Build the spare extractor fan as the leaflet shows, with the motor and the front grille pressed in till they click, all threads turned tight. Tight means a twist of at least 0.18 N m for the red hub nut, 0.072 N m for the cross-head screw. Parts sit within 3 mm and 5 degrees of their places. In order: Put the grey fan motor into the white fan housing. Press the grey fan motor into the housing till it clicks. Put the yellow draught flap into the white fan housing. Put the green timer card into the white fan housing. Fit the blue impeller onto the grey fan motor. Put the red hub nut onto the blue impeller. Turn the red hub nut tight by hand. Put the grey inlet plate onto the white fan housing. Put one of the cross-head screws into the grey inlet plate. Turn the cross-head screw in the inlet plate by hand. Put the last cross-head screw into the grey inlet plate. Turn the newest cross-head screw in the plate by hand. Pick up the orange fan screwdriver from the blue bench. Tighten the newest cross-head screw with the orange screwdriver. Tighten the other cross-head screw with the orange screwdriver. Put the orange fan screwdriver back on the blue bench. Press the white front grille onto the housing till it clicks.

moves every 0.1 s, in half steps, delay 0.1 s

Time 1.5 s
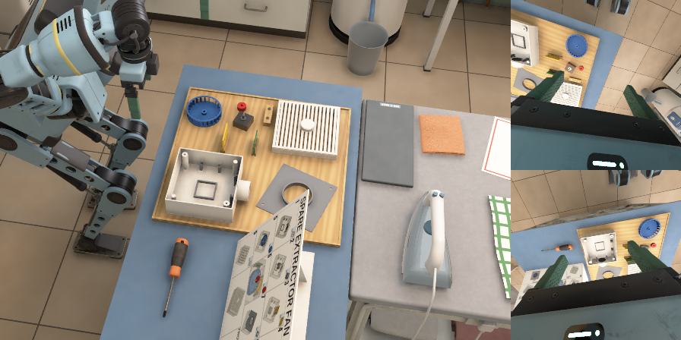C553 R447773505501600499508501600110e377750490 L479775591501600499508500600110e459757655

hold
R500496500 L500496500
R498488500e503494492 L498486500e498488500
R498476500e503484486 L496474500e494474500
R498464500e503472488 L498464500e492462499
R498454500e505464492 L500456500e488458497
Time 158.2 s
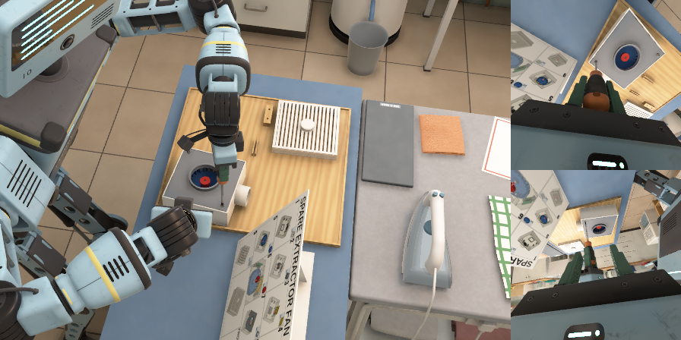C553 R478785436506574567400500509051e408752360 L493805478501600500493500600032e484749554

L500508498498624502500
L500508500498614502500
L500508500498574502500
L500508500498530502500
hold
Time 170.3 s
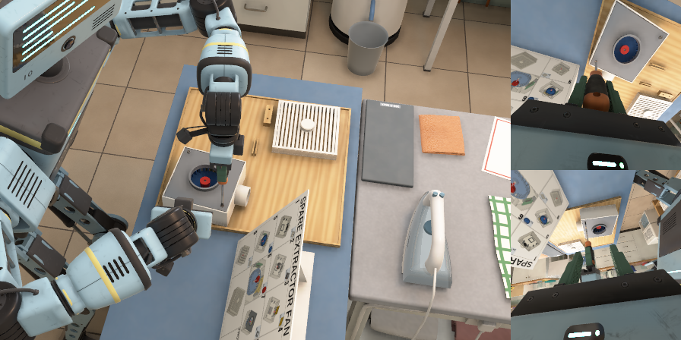C553 R478785436506574567400500509051e408753360 L493805478500600500506500600032e485752554

L502482500500488500500
L502470500500492500500
L498476504500486498500e494476502
L493488509500474498500
L488494521500450500500
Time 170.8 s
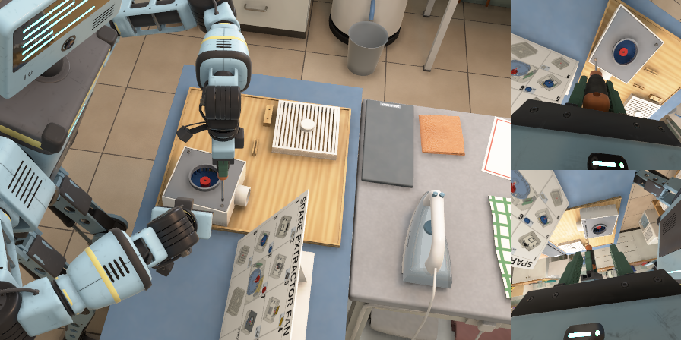C553 R478785436506574567400500509051e408753360 L493801478501600500493500600032e484749554

L484496529500426502500
L481494533500412500500
L479494534500404500500e491474533
L479496536500400500500e489472533
L479496536500400500500e489476533
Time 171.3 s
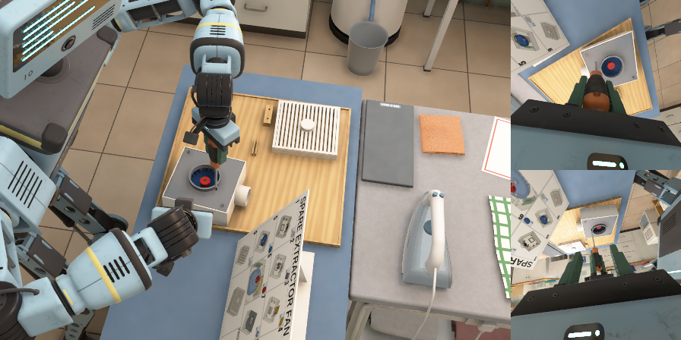C553 R478785436506574567400500509051e408753360 L488800486500600500427500568032e483744562

L479494538500400500500e487474533
L479496538500402500500e485472535
L479498536500402500500e483472533
L479496536500400500500e481472533
L479496536500400500500e481474533
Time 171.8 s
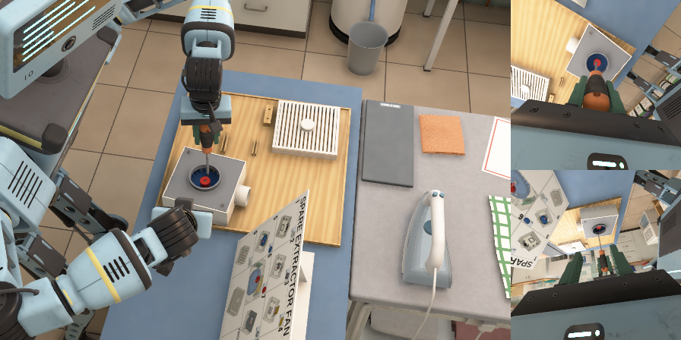C553 R478785436506574567400500509051e408753360 L483799496501600500401501483032e479736572

L479496536502400500500e478468528
L479496536502402500500
L479496536500402500500
L479496536500400498500
L479496536500400500500e477482532
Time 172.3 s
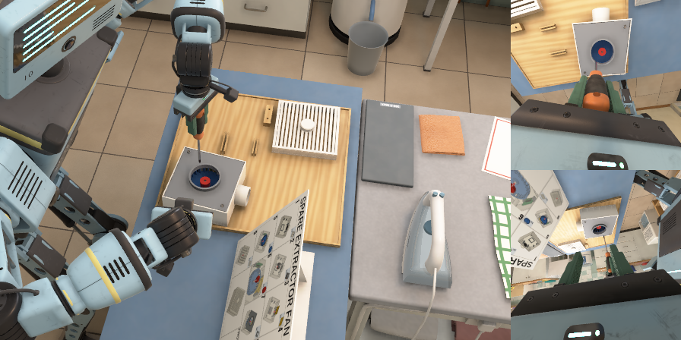C553 R478785436506574567400500509051e408753360 L477798506500600500455500411032e473729581

L479496536500400500500e483494535
L479498536502402500500e491508535
L481496535502406500500e493512536
L481496531500414500500e495516534
L486496523500434500500
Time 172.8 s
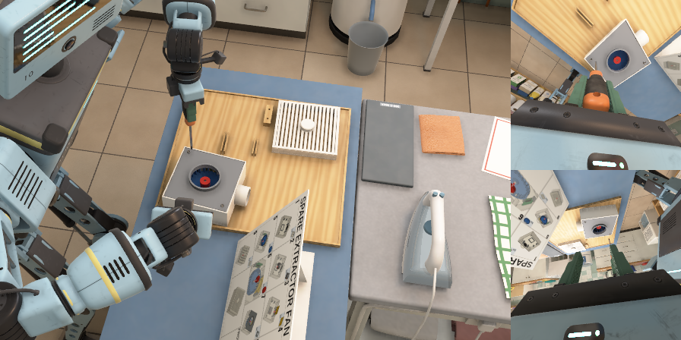C553 R478785436506574567400500509051e408753360 L471797516500600500542500409032e469728590

L493500515500458500500
L495500508502480500500
hold
L500500500500500500500
hold
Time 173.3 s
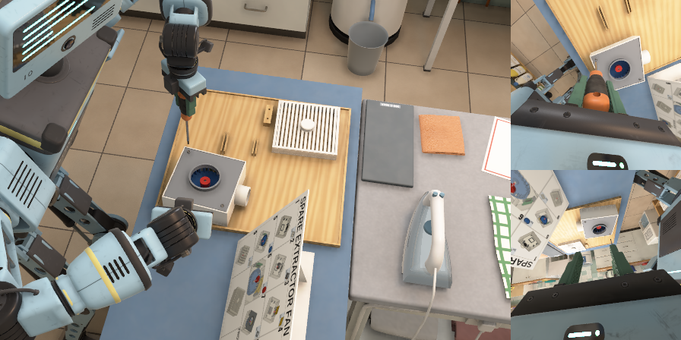C553 R478785436506574567400500509051e408753360 L469797518500600501565500424032e467728594

hold
L500514500
L502530498
L502532498
L500524500
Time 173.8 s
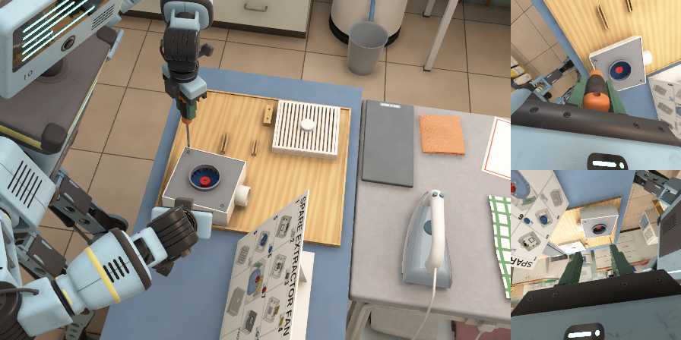C553 R478785436506574567400500509051e408753360 L470801518500600500565500424032e468730594

L498516502
L500514500
hold
hold
hold
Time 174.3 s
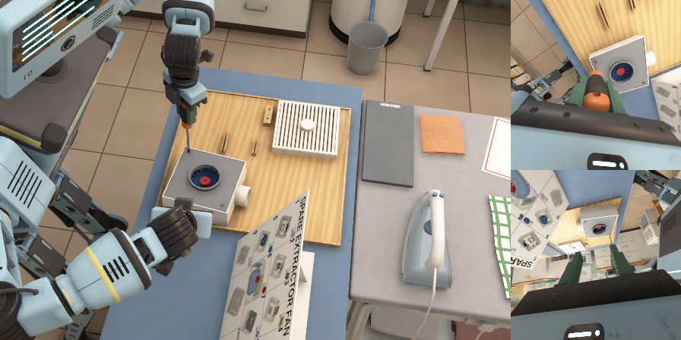C553 R478785436506574567400500509051e408753360 L469805518500600500565500424032e470732593

L500504502498550498500
L498504502498600500500e507520507
L500506502500618500500
L500506500500620500500
L502504502500620500500e512530505
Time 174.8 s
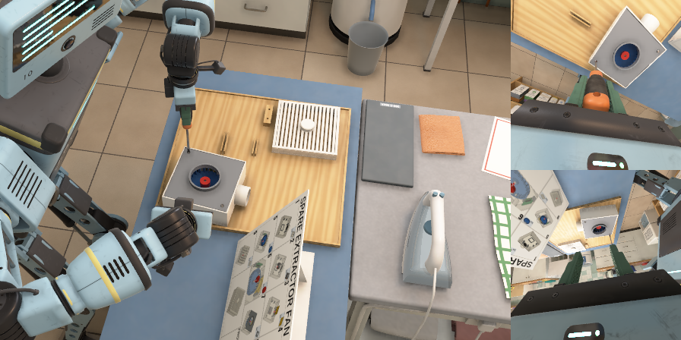C553 R478785436506574567400500509051e408753360 L469805519500600500502500400032e471735594

L502504502498622500500
L502504500498620500500e508524505
L502504500500622500500
L502504500500622500500e508522501
L502504500500622500500
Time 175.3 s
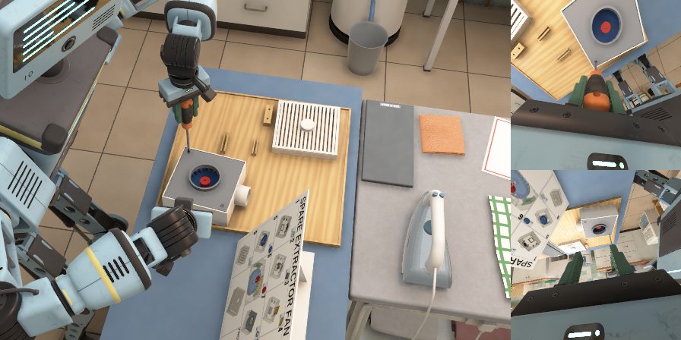C553 R478785436506574567400500509051e408753360 L469805519500600500411500455032e474742595

L502504500498622500500e506520502
L502504500498620502500
L502504498500620500500
L500504498500622500500e508522501
L500504498498622500500
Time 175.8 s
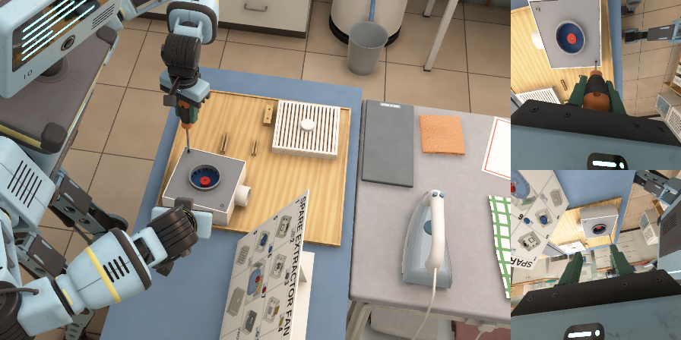C553 R478785436506574567400500509051e408753360 L470805519500600500421500561032e476748595

L500504500498620502500
L500504498498620502500e506522502
L500504498500622502500
L500504498500622500500e504514496
L500504498498622500500
